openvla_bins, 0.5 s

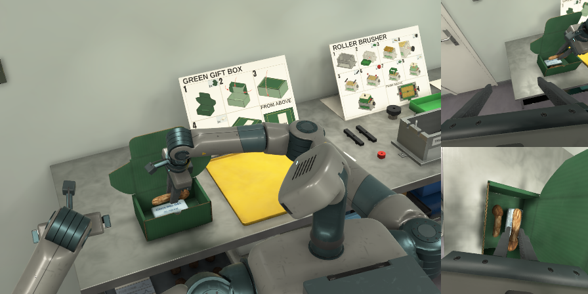R -146 147 1616, -15 60 79, -37 -77 52, 23. L -347 193 1262, -22 14 96, 95 -18 25, 128. Base. Camera 1947, -5 -83 -56

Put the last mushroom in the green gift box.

125 146 148 128 128 129 42 128 128 128 128 128 128 255 128 128 128
